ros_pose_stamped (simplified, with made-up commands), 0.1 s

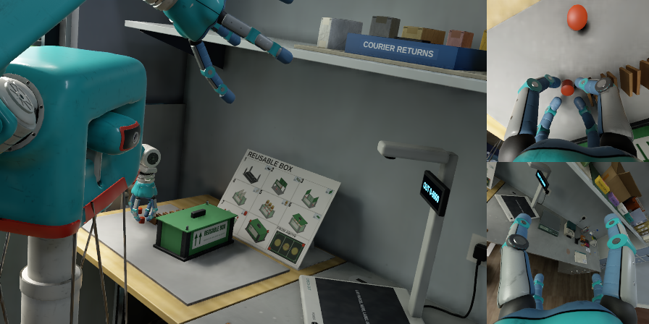R 409 -304 695, 75 51 -43, 54 -84 -4, 126, tips 0 -73 123, 72 0 123, 0 72 123, -72 0 123. L -13 688 34, 0 0 -100, 26 97 0, 34, tips 0 23 123, 24 0 123, 0 -24 123, -23 0 123. Base. Camera 486 -1010 730, -10 96 -26, 98 14 12
right_pose: {position: {x: 0.4086, y: -0.3043, z: 0.6947}, orientation: {x: -0.813, y: -0.229, z: -0.508, w: 0.169}}
right_gripper: {position: 0.1261}
right_thumb: {thumb_x: 0.0000, thumb_y: -0.0726, thumb_z: 0.1232}
right_index: {index_x: 0.0724, index_y: 0.0000, index_z: 0.1233}
right_middle: {middle_x: 0.0000, middle_y: 0.0724, middle_z: 0.1233}
right_ring: {ring_x: -0.0724, ring_y: 0.0000, ring_z: 0.1233}
left_pose: {position: {x: -0.0134, y: 0.6876, z: 0.0338}, orientation: {x: -0.131, y: -0.991, z: 0.002, w: 0.000}}
left_gripper: {position: 0.0337}
left_thumb: {thumb_x: 0.0000, thumb_y: 0.0235, thumb_z: 0.1232}
left_index: {index_x: 0.0236, index_y: 0.0000, index_z: 0.1230}
left_middle: {middle_x: 0.0000, middle_y: -0.0236, middle_z: 0.1230}
left_ring: {ring_x: -0.0231, ring_y: 0.0000, ring_z: 0.1231}
base: {forward: 0.0000, left: 0.0000, turn_left: 0.000}

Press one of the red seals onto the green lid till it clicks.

right_pose: {position: {x: 0.4088, y: -0.3043, z: 0.6947}, orientation: {x: -0.813, y: -0.229, z: -0.508, w: 0.169}}
left_pose: {position: {x: -0.0138, y: 0.6878, z: 0.0243}, orientation: {x: -0.131, y: -0.991, z: 0.001, w: 0.001}}
left_gripper: {position: 0.0261}
left_thumb: {thumb_x: 0.0000, thumb_y: 0.0190, thumb_z: 0.1232}
left_index: {index_x: 0.0191, index_y: 0.0000, index_z: 0.1230}
left_middle: {middle_x: 0.0000, middle_y: -0.0191, middle_z: 0.1230}
left_ring: {ring_x: -0.0186, ring_y: 0.0000, ring_z: 0.1231}
